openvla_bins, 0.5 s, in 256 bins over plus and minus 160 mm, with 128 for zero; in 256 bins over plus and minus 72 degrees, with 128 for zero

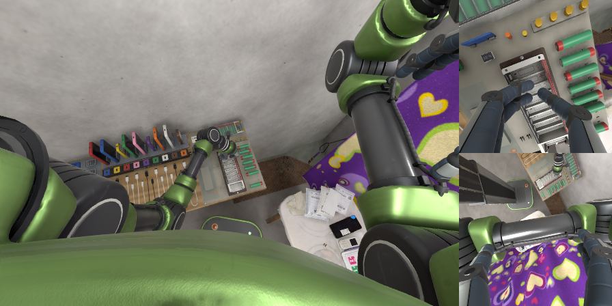R 244 -49 232, 0 41 91, 17 -90 40, 126, tips 0 -75 146, 12 74 147, -12 74 147. L -4 15 979, 5 32 95, 98 14 -10, 6, tips 0 12 146, 12 -11 146, -12 -11 147. Base. Head 10 66. Camera 1814, 0 -41 -91

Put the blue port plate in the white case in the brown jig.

128 128 128 128 128 128 255 128 128 128 128 128 128 128 128 128 77 82 151 139 141 210 14 128 128 128 128 128 128 128 128 128 128 128 128 128 128
